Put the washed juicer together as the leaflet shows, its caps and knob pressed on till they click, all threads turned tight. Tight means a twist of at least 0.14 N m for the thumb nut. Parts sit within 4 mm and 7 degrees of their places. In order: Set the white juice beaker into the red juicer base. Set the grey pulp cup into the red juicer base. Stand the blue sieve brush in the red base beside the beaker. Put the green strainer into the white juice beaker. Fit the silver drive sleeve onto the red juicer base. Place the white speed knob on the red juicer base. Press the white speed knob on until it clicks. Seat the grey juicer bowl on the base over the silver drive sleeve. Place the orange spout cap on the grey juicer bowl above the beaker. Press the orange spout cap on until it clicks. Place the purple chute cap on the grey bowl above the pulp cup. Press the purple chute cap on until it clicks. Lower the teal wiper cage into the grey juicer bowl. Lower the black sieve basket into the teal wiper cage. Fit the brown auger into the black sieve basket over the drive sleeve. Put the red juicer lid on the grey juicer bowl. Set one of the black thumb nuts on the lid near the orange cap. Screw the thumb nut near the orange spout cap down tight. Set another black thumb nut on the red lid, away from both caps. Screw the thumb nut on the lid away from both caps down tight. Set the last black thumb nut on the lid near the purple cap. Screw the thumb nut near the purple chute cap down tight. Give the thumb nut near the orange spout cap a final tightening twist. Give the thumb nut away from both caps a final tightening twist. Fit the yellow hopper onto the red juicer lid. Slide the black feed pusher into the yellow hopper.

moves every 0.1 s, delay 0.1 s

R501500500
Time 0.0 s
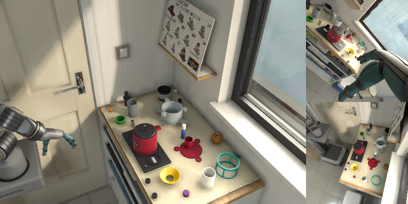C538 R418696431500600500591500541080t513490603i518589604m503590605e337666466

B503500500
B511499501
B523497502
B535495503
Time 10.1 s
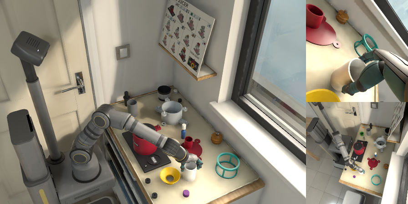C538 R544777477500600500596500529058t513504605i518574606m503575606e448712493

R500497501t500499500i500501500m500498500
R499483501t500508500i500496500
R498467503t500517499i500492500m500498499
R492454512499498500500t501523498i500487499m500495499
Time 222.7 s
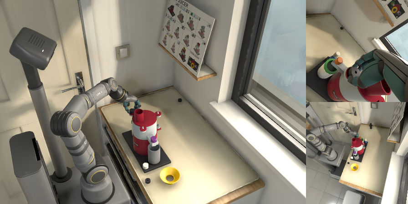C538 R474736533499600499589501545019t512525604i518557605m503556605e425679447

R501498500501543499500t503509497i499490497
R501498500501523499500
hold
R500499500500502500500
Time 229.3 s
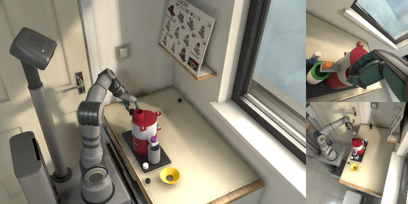C538 R474736533500600500597500476019t514525604i518557605m503556605e444678459

R500500499500477501500t500498500i499502500m500502500
R500500499500459501500t500497500i500502500m500502500e442502473
R500500499500445500500t500497500i500502500m500503500
R501499499501435500500m500503500
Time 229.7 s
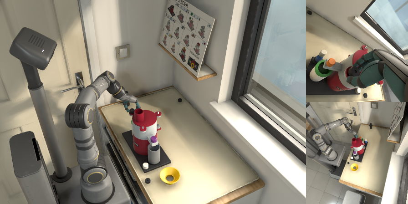C538 R474737533499600499600501502024t514522604i517560606m503558605e432678454

R502498499501432500500m500503500
R503498500501432500500i500500499
R503499500501433499500
R503500499501434500500i500499500m500499500
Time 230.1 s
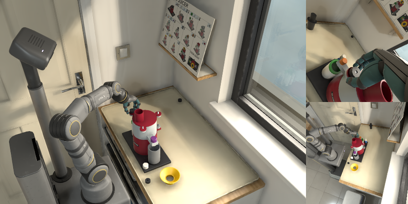C538 R473736532499600499575501567028t514521604i518562606m503561605e426679441

R503500499500434500500t500498500m500498500
R503500500500433500500t499498500
R503500501501432500500
R502499501501431500500m500500501
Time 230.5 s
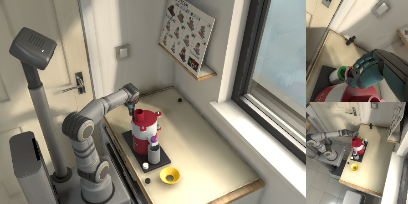C538 R474736532500600498492502600028t514519604i517561605m503560605e438678442

R501499500501432500500
R501500499501448500500
R501500499501471501500
hold
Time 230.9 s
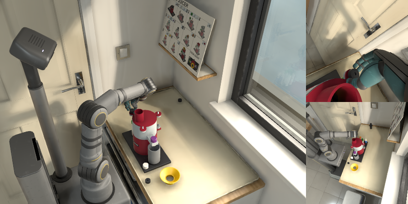C538 R474736533501600499427501569029t513519604i517560605m503560605e447678459

hold
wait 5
R502500499
hold
hold
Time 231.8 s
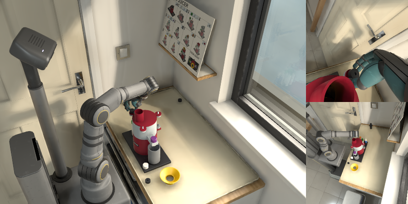C538 R474736532500600500417500556029t513519604i517560605m503560606e448679461

hold
R500499501
R500499502
hold
hold
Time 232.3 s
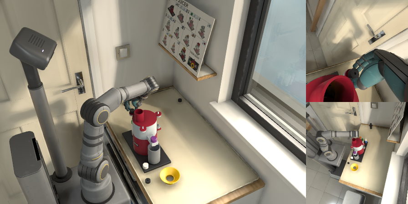C538 R474736533500600500417500556029t513519604i517560605m503560606e448679461

hold
Rt500503500i500497500m501496500
R501500500500501500500t500508500i500491500m501491500
Rt500504500i500496500m500498500
R501500499500505500500t500510497i500495498m500499498
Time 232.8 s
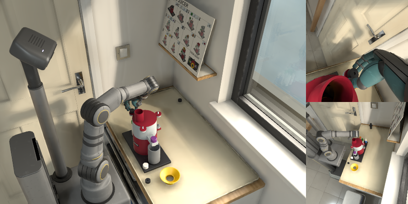C538 R474736533500600500418500557025t513520605i517558606m504557606e448679461

R500500500500523500500t501519494i500491496m500498497
R500500500500541500500t502526490i500486494m500494496
R499499500500537500500t503524491m500495498
Rt505525491i499485495m500493498
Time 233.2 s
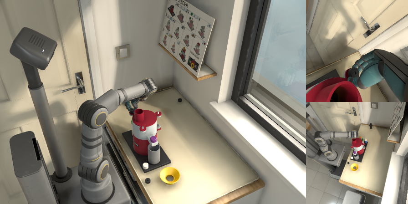C538 R474737533500600499433500574019t511523604i518554604m504555604e446678456

hold
Rt507524491
Rt508525491
R500499500501502500500
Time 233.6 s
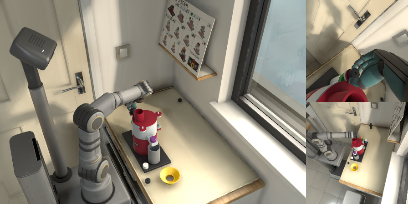C538 R474736533500600499447500585017t509523604i519553604m503554604e444677451

R500499500501511500500
R500499500500522500500
R500499500500530500500
R500499500500532500500
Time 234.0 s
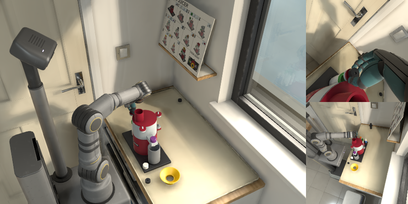C538 R474736533500600500458500591017t511524604i519554605m503554604e442677449

R500499500501523500500
Rt508525490m501493497
R500499500500504500500
hold
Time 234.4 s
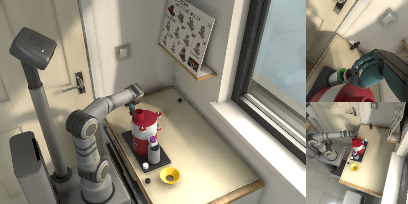C538 R474736533500600500485500599017t510524604i519554605m503554604e439677443

hold
hold
R500499500500511500500t509525490m500492497
R500499500500521500500
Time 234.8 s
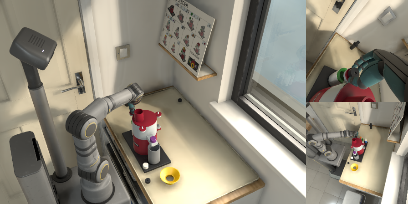C538 R474736533500600500487500599017t511524604i519554605m504554604e439677443

R500499500501520500500
hold
hold
R500499500500501500500t510524491
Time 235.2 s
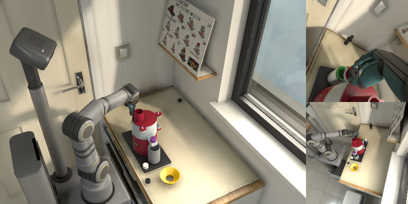C538 R474736533500600500506500600017t512524604i519554605m504554604e437678440

hold
hold
R500499500500512500500
R500499500500521500500
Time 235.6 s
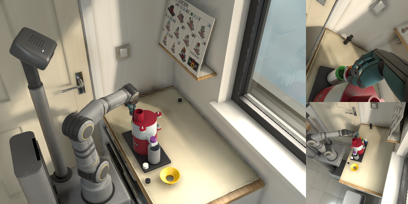C538 R474736533500600500507500600017t513524604i519554605m504554604e436678440

R500499500500520500500
hold
R501499500
hold
